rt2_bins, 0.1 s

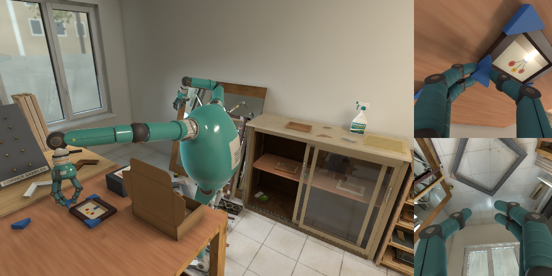R 383 -307 128, 36 -7 -93, 24 97 2, 35, tips 0 -27 146, 12 26 147, -12 26 147. L 190 834 51, -23 18 -96, -89 -43 13, 19, tips 0 18 145, 12 -18 146, -12 -17 147. Base. Camera -608 1313 637, 38 -84 -38, -91 -42 2

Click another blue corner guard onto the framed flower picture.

0 128 128 128 128 128 128 183 128 128 128 128 128 128 128 128 128 128 128 129 130 128 135 247 128 129 128 128 127 128 128 127 128 128 128 128
